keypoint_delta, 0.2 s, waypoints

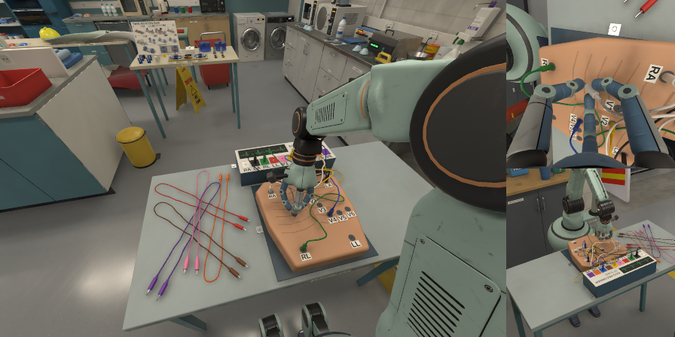R 122 482 306, -6 94 -34, 15 35 93, 16, tips 0 -20 146, 13 3 146, -14 6 145. Base. Head -13 46. Camera 587, 0 72 70, 100 0 0

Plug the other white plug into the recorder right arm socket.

R504501526497482475494487463t500500500i499499499m501499499 B500500500 E500500
